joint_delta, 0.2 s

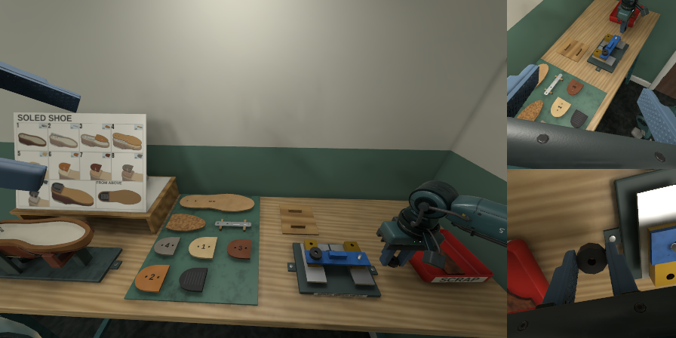R joints 81 52 -93 96 -97 80 -145, 481 -270 66, 2 0 -100, -17 99 -1, 31. L joints 42 81 33 134 -49 89 3, 244 237 466, 56 -61 -56, -81 -53 -23, 110. Torso joints 462. Base. Camera 117 18 531, 83 17 -54, 21 -98 0

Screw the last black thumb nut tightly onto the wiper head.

R535459499535515530373469 L500497501502499502501500 T501 B500500500
